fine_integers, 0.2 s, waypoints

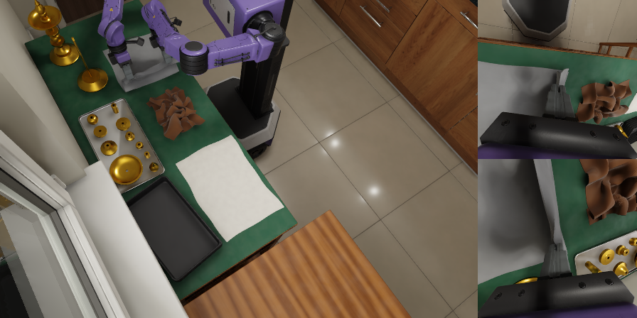R 538 -20 57, 0 32 -95, 0 95 32, 3. L 365 -24 58, -1 32 -95, 0 95 32, 2. Base. Camera 680 968 1335, -25 -33 -91, -87 49 7
53839,-2027,5724,-5,30977,5105,269,36481,-2432,5812,2,-30920,-5129,243,0,0,0

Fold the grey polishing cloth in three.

53950,-3702,4485,-1,30687,6597,461,36543,-4189,4618,-2,-30670,-6484,0,0,0,0
